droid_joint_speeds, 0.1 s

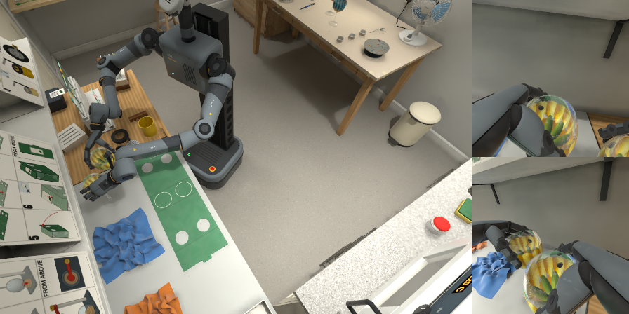R joints 47 50 -54 104 34 -46 98, 674 -45 166, 16 65 -74, 97 -24 0, 96, tips 16 -8 123, 30 111 120, 6 106 124, -18 104 122. L joints 61 30 -42 63 72 -45 40, 777 32 171, -4 -67 -74, -100 6 0, 96, tips 16 7 124, 29 -109 121, 6 -108 124, -18 -104 122. Torso joints 635. Base. Camera 835 801 1169, -44 -29 -85, -56 83 0

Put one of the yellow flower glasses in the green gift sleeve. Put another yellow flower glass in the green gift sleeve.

[0.02, 0.02, 0.01, 0.02, 0.03, -0.02, -0.01, 0.12, 0.000, 0.000, 0.000, 0.000, 0.000, 0.000, 0.000, 0.000, 0.000, 0.000, 0.000, 0.000, 0.01, 0.01, 0.00, 0.01, 0.00, -0.01, 0.01, 0.12, 0.000, 0.000, 0.000, 0.000, 0.000, 0.000, 0.000, 0.000, 0.000, 0.000, 0.000, 0.000, 0.000, 0.000, 0.000, 0.00]
